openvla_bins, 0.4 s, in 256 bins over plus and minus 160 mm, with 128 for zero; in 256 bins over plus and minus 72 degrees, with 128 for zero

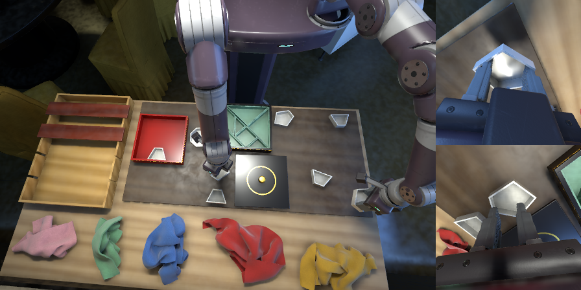R 2 76 776, 3 34 94, 55 -79 27, 26. L 475 179 723, 3 34 94, -69 69 -22, 47. Base. Camera 1645, -3 -34 -94

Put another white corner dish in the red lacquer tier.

129 131 137 128 128 128 72 128 128 128 128 128 128 146 128 128 128
